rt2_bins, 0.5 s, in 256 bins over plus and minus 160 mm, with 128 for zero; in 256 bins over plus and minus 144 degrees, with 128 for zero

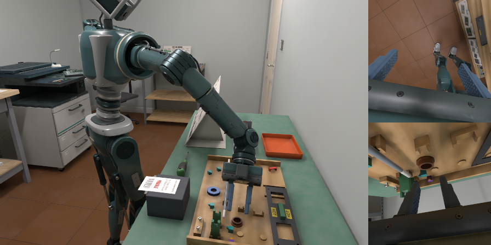R 27 -764 59, -59 -41 -70, 57 -82 0, 36. L 367 327 268, 0 0 -100, 0 -100 0, 110. Base. Camera -447 -1125 532, 58 73 -35, 78 -62 -1

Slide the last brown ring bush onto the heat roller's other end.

0 128 129 105 128 128 128 172 128 128 128 128 128 128 0 128 128 128
